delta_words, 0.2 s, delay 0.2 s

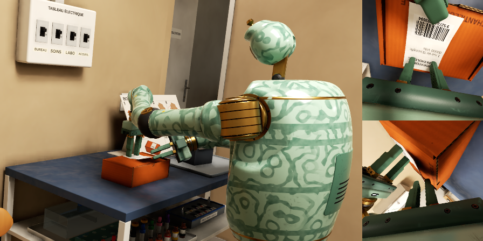R -55 340 1490, -88 37 -29, 45 83 -33, 12. L -139 354 1538, -4 100 2, -55 0 -84, 33. Base. Camera 1317, 2 14 99, 99 -12 0

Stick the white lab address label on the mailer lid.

R right 19 up 4 near 15 tipnear 1 ccw 4 tipleft 1 L down 6 near 1 tipaway 0 open 1 B500500500
